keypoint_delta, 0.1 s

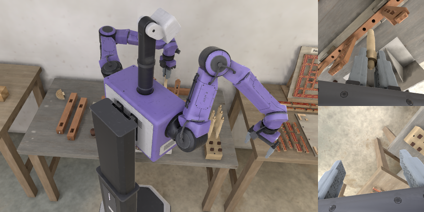R 495 885 688, 0 100 0, -68 0 73, 94. L 110 943 1243, 1 100 -1, 60 -1 -80, 17. Base. Camera 1276, 5 69 72, 100 -7 0

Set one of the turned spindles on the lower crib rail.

R500500500501500500501501500 L482520511485501515511500491 B500500500
